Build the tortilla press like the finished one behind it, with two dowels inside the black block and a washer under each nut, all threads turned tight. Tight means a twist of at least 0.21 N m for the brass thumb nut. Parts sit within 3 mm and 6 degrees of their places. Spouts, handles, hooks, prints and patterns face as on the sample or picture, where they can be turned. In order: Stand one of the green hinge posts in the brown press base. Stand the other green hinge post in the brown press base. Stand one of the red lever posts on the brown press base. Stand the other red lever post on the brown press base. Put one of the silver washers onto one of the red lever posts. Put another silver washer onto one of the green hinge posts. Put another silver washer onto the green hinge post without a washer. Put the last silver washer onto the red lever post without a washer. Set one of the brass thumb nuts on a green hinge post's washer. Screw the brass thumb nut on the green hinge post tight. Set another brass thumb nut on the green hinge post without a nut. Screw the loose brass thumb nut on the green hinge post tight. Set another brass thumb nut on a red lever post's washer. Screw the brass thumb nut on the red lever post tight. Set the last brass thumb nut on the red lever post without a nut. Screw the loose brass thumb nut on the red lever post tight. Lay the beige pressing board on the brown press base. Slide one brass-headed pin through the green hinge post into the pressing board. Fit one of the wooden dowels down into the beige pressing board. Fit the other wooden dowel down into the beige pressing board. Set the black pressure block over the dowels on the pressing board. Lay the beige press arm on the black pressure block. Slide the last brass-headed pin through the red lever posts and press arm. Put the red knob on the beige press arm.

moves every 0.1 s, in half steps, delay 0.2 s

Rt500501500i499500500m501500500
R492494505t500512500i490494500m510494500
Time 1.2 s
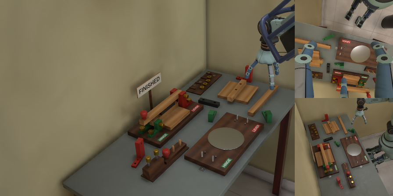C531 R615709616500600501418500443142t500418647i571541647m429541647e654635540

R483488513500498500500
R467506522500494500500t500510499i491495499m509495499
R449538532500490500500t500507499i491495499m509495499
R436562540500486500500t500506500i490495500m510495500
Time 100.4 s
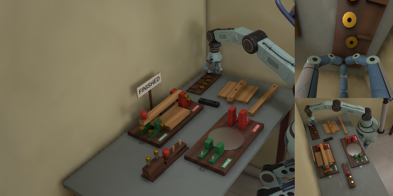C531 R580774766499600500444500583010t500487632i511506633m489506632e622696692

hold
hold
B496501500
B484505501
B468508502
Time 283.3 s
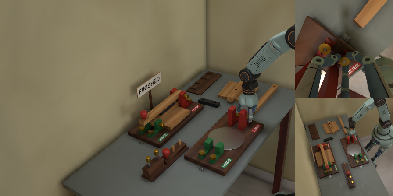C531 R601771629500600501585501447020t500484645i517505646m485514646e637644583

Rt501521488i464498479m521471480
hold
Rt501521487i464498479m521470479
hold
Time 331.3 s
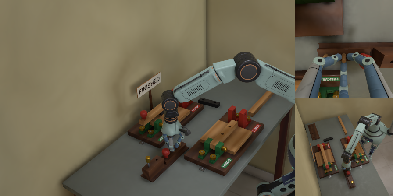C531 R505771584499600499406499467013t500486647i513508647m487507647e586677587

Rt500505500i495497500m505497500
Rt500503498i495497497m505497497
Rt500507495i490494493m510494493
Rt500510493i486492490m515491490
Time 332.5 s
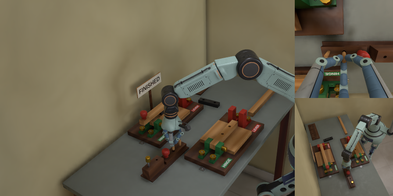C531 R506762584499600499406499467006t500489646i510506646m490505646e589672587

R606466513
R616472512501500498500
R619474514
R614474515
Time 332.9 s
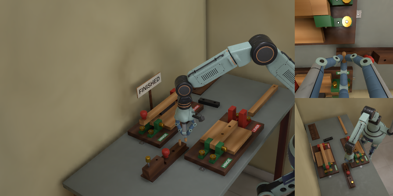C531 R527754586499600500406499467006t500489646i510506646m490505646e606655588

R606476513
R595478511
R582484509
R570488509
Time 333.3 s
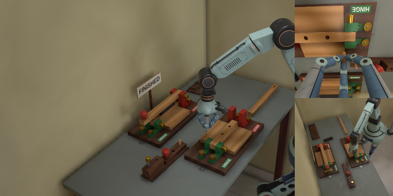C531 R551749589499600500406499467006t500489646i510506646m490505646e626643589

R552500507
R533518504
R516522501
R506514502
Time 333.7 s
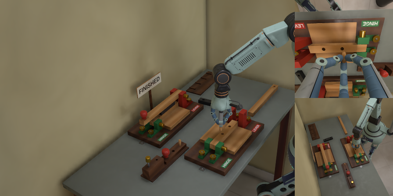C531 R563749591499600500406499467006t500489646i510506646m490505646e635639589

R502506501
hold
hold
hold
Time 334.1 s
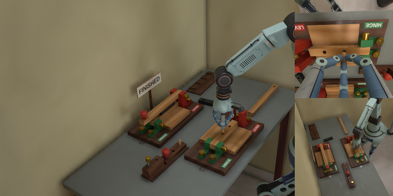C531 R564751591500600500406500467006t500489646i510506646m490505646e635639589

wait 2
R500504500501500503500
R500506500501500506500
R500506500
R498506499
R500508500
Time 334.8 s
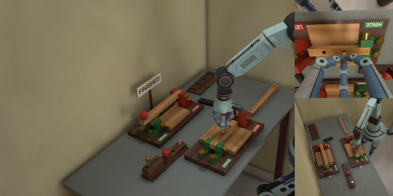C531 R564752591497600500406497467006t500489646i510506646m490505646e635639589

R500512500
R500514500
R500514500
R500516500
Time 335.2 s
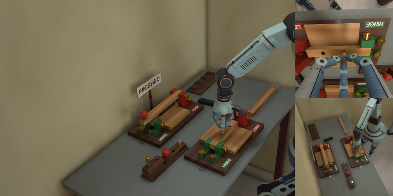C531 R563754591497600500406497467006t500489646i510506646m490505646e634640589

R500518500
hold
hold
hold
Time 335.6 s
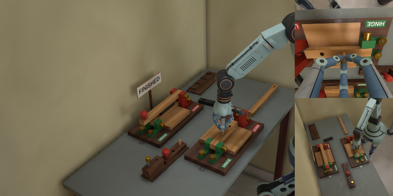C531 R563756591497600500406497467006t500490646i510506646m490505646e633640589

R502502501
R502494501
R501486498
R501480498
R500480500
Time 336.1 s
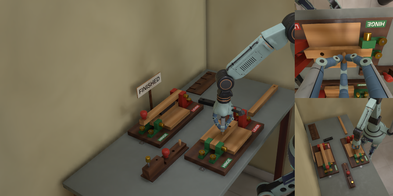C531 R563755591497600500406498467007t500489646i510506646m490505646e634640589

hold
hold
R500500500
R500498500
